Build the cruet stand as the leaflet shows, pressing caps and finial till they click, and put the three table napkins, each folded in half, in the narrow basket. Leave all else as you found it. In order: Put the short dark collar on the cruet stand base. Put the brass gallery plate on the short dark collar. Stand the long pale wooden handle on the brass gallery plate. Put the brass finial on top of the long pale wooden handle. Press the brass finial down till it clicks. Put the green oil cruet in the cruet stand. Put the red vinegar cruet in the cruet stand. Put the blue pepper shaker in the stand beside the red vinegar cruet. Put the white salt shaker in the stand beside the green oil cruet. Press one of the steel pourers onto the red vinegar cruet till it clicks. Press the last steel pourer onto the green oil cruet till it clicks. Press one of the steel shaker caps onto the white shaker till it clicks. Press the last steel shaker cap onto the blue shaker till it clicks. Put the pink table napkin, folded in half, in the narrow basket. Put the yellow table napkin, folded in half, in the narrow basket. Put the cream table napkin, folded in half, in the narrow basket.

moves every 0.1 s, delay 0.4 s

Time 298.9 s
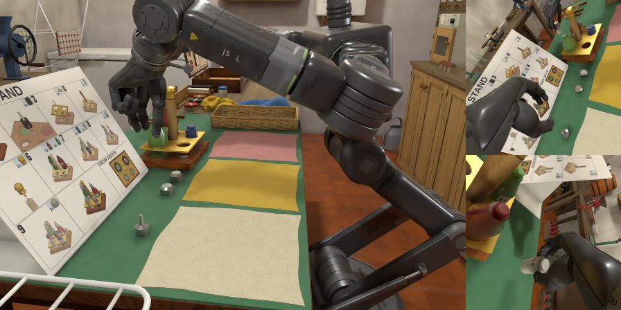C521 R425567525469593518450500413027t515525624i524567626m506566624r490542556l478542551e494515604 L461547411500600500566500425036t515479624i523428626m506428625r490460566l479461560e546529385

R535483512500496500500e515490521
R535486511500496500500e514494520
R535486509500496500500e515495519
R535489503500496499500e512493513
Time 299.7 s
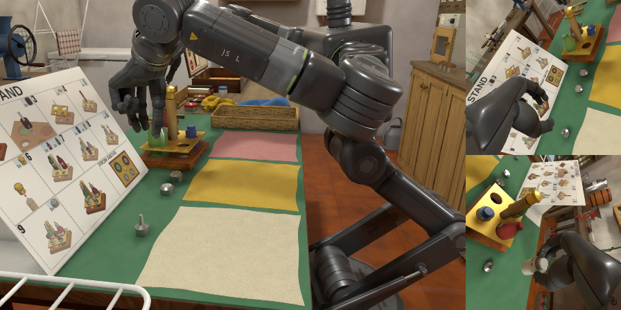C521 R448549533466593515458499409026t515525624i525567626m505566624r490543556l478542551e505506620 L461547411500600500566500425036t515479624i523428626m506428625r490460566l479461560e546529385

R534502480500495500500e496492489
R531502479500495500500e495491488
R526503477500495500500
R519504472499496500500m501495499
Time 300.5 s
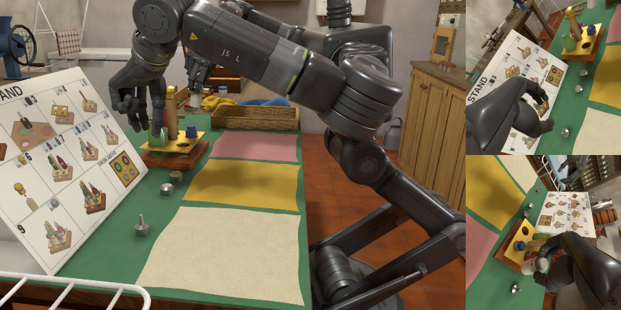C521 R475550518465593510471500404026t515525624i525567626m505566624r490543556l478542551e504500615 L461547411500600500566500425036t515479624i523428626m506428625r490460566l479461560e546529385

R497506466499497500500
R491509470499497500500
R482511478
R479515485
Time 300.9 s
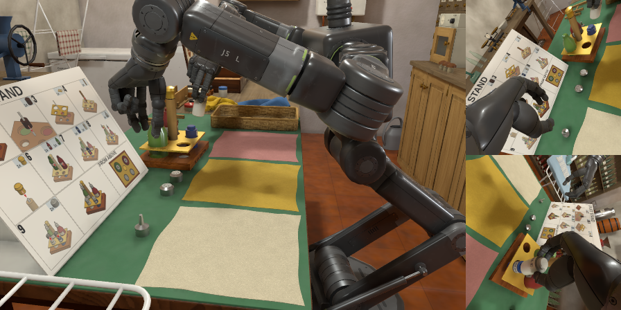C521 R477553503465593507478499403026t515525624i525567626m506566625r490543556l478542551e497500601 L461547411500600500566500425036t515479624i523428626m506428625r490460566l479461560e546529385

R481517491i497488497
R487517495499499501500
R494513499
R498508501
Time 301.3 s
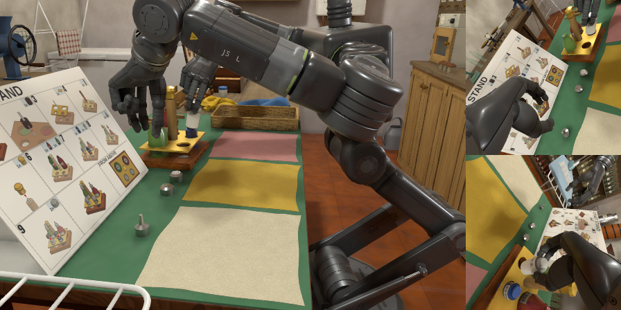C521 R473557489465593506481499402026t515525624i525567626m506566625r490543556l478542551e492503589 L461547411500600500566500425036t515479624i523428626m506428625r490460566l479461560e546529385

hold
R501499501
hold
hold
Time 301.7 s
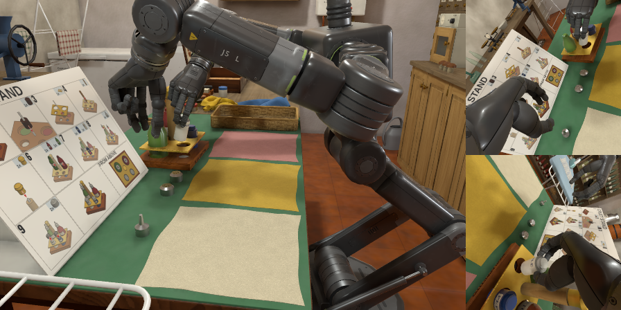C521 R466565486465593505482498402027t515525624i524568626m506566625r490543556l478542551e490509586 L461547411500600500566500425036t515479624i523428626m506428625r490460566l479461560e546529385

R502498500499500498500e500498497
R503498500499500496500
R503498500499500495500
R503497500498500495500
R503497501498500496500
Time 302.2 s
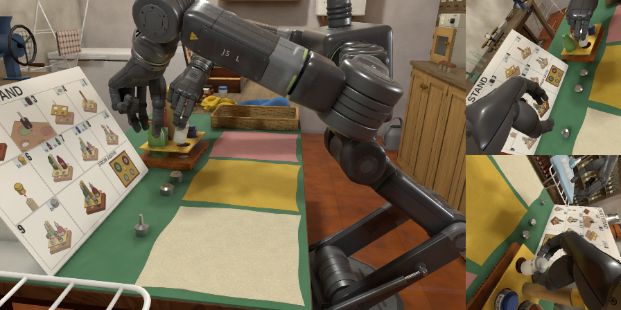C521 R466566486464593505482498402027t515525624i524568626m506566625r490543556l478542551e490510586 L461547411500600500566500425036t515479624i523428626m506428625r490460566l479461560e546529385

R502498501499500496500
hold
hold
R502498501
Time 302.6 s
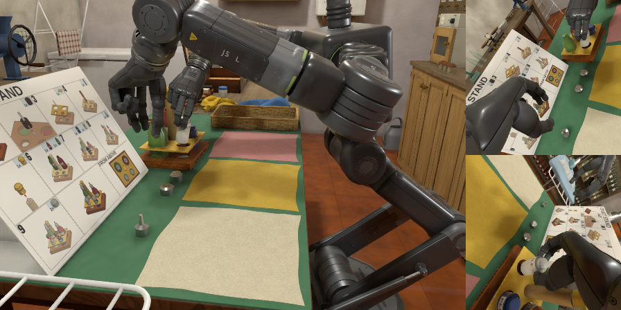C521 R467565485471596503482498402027t515525624i524568626m506566625r490543556l478542551e490510586 L461547411500600500566500425036t515479624i523428626m506428625r490460566l479461560e546529385

hold
hold
R501501501
R501503501
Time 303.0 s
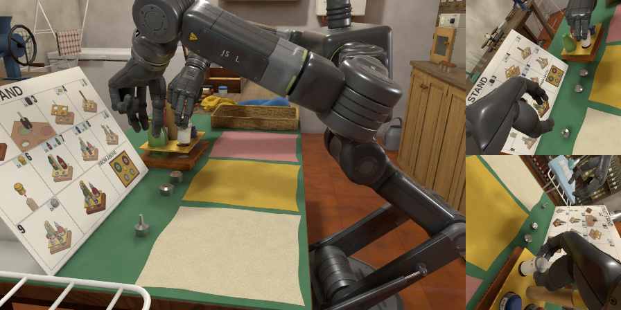C521 R468565485474597502482497402027t515525624i524568626m506566625r490543556l478542551e490511586 L461547411500600500566500425036t515479624i523428626m506428625r490460566l479461560e546529385

R501504502
R501504502
R500504501
R500503501
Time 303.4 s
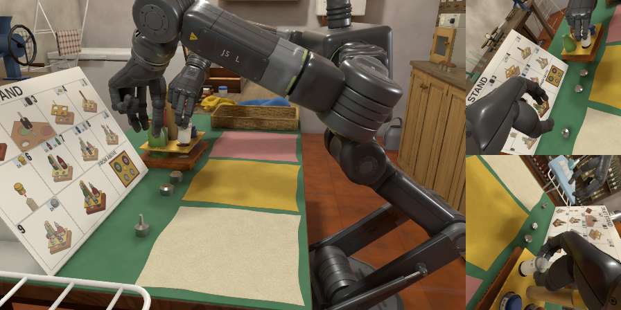C521 R468565485474597502482497402027t515525624i524568626m506566625r490543556l478542551e490511586 L461547411500600500566500425036t515479624i523428626m506428625r490460566l479461560e546529385

R500503501
R501504501
R501504501
R501503501
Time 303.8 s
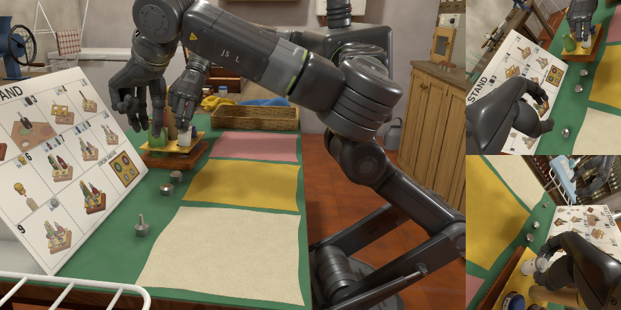C521 R468568486474597502482497402027t515525624i524568626m506566625r490543556l478542551e489512586 L461547411500600500566500425036t515479624i523428626m506428625r490460566l479461560e546529385

R500503501
R500503501
hold
R501500501
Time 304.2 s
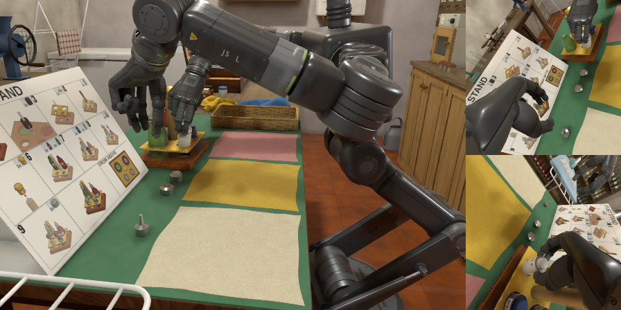C521 R468570486474597502482498402027t515525624i524568626m506566625r490543556l478542551e489513586 L461547411500600500566500425036t515479624i523428626m506428625r490460566l479461560e546529385

hold
hold
Rt502515497i498489497m500496499
R500498501500500501500t502513497i498490497m500497499
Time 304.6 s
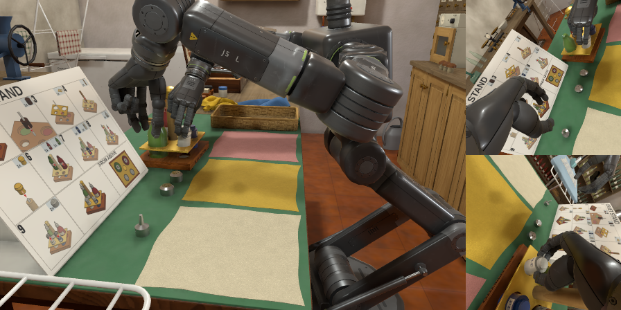C521 R467571486474597502482498402027t515525624i524568626m506566625r490543556l478542551e489514586 L461547411500600500566500425036t515479624i523428626m506428625r490460566l479461560e546529385

R500498502500500502500t502511498i498491497m500498499
R500499502501500503500t502510498
Rt501509498i499492498m500499500
R500499501501500502500t501509498i499493498
R500499501501501503500t501508498
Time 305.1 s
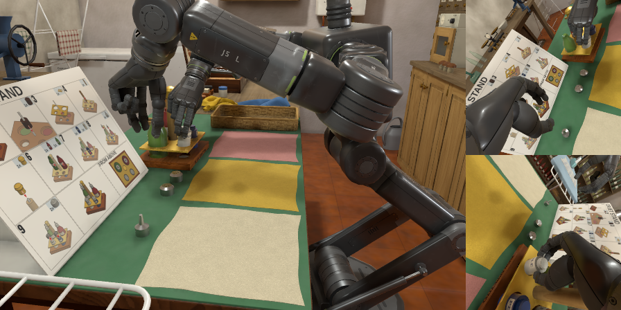C521 R467572486474596502482497402027t515525624i524568626m506566625r490543556l478542551e489514586 L461547411500600500566500425036t515479624i523428626m506428625r490460566l479461560e546529385

R500499501501501503500
R500499501501500503500m500499500
R500499501501500503500t500508499r500500501
R500499501501500503500e501494497
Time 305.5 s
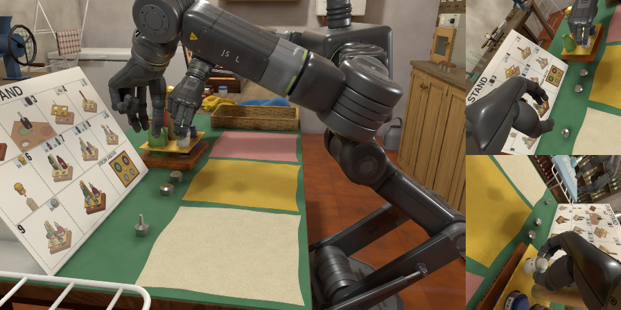C521 R467572486471596504482498402028t515525624i524568625m506567625r490543556l478542551e489514586 L461547411500600500566500425036t515479624i523428626m506428625r490460566l479461560e546529385

R500499501501500503500i499494499e501494497
R500498501501500503500l500500501e500498497
hold
hold
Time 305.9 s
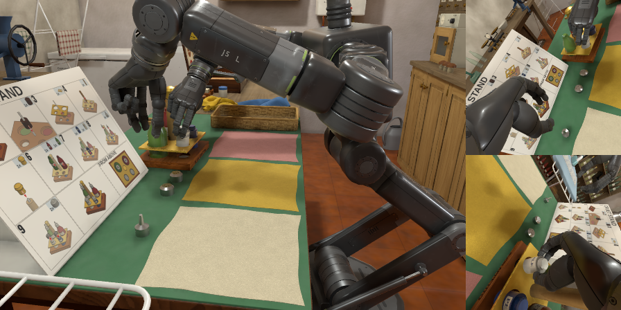C521 R466572486467594505481499402028t515524624i524568625m506567625r490543556l478542551e489513585 L461547411500600500566500425036t515479624i523428626m506428625r490460566l479461560e546529385

hold
hold
hold
R500500502499500499500
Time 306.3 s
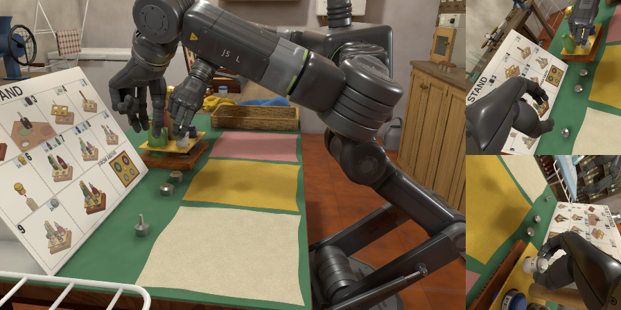C521 R466572486463593506481499402028t515525625i524568626m506567626r490543557l478542552e489512584 L462547411500600500566500425036t515479624i523428626m506428625r490460566l479461560e546529385

R500500502499500498500
R501500501499500497500
R501499501498500497500
R501499501498500498500
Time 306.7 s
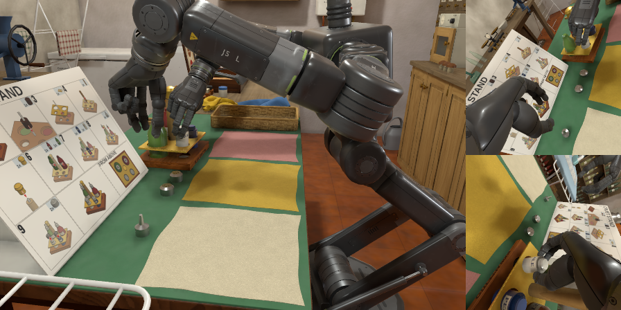C521 R466572486463593506481499402028t515525625i524568626m506567626r490543557l478542552e489512584 L461547411500600500566500425036t515479624i523428626m506428625r490460566l479461560e546529385

R501500501
R501501501
R501502501
R501502501
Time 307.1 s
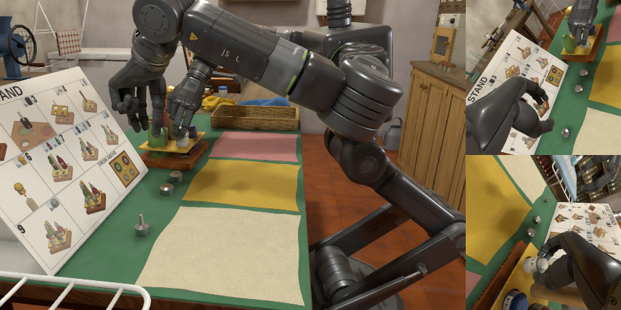C521 R465572486468594504481498402028t515525625i524568626m506567626r490543557l478542552e489513585 L461547411500600500566500425036t515479624i523428626m506428625r490460566l479461560e546529385

R501502501
R501502501
R501502501
R501502501
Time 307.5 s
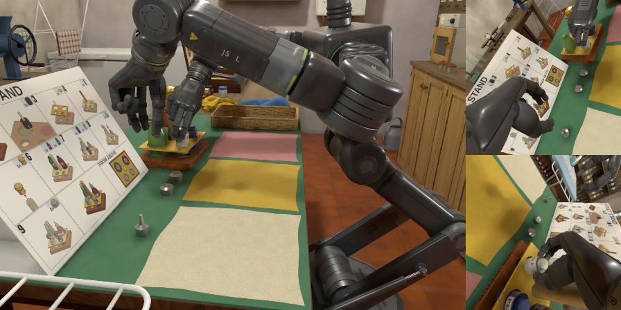C521 R465573486468595504481498402028t515525625i524568626m506567626r490543557l478542552e489514586 L461547411500600500566500425036t515479624i523428626m506428625r490460566l479461560e546529385

R501502501
R501502501
R501503501
R501499501
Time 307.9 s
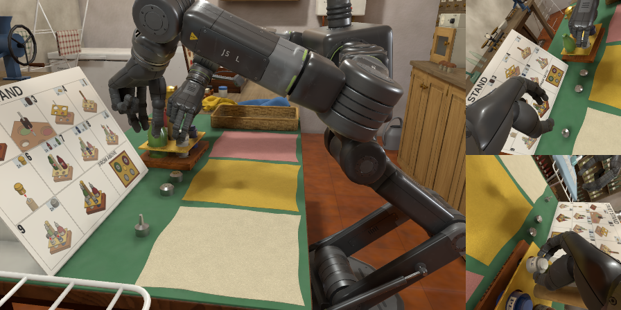C521 R465575486468595504481498402028t515525625i524568626m506567626r490543557l478542552e489515586 L461547411500600500566500425036t515479624i523428626m506428625r490460566l479461560e546529385

R500498501
hold
hold
hold
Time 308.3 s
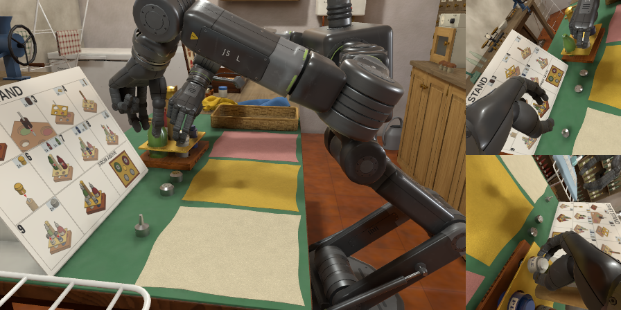C521 R466575486468595504481497402028t515525625i524568626m506567626r490543557l478542552e489515586 L462547411500600500566500425036t515479624i523428626m506428625r490460566l479461560e546529385

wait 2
R501498501
R502497501
R503497501
R504498501
R504499500
R504499500
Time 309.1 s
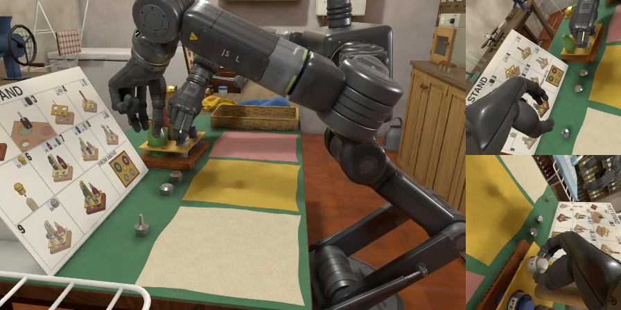C521 R466575486468595504481498402028t515525625i524568626m506567626r490543557l478542552e489515586 L461547411500600500566500425036t515479624i523428626m506428625r490460566l479461560e546529385

hold
R502498501
R501499501t501507499m501498499r500499500
R501500501500500499500
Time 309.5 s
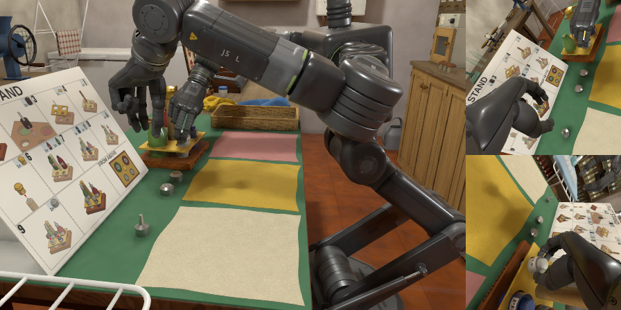C521 R467575486468595504481498402028t515525625i524568626m506567626r490543557l478542552e489515586 L461547411500600500566500425036t515479624i523428626m506428625r490460566l479461560e546529385

hold
R501500501
R501501501
R501501501
